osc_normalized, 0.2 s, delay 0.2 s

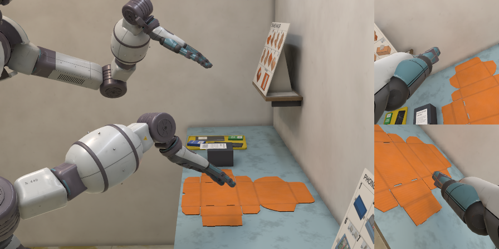R 673 -290 879, -4 -1 -100, 96 29 -4, 32, tips 74 127 92, 37 170 128, 6 190 126. L 680 69 1195, 0 0 -100, -100 0 0, 33, tips 73 -128 92, 37 -174 124, 6 -189 126. Base. Camera 504 -1457 1388, 14 96 -24, 99 -15 -3

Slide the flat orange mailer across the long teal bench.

[0.014, 0.069, -0.034, -0.009, 0.008, 0.025, 0.44, 0.000, 0.000, 0.000, 0.000, 0.000, 0.000, 0.000, 0.000, 0.000, 0.000, 0.000, 0.000, 0.000, 0.000, 0.000, 0.44, 0.000, 0.000, 0.000, 0.000, 0.000, 0.000, 0.000, 0.000, 0.000, 0.000, 0.000, 0.000]
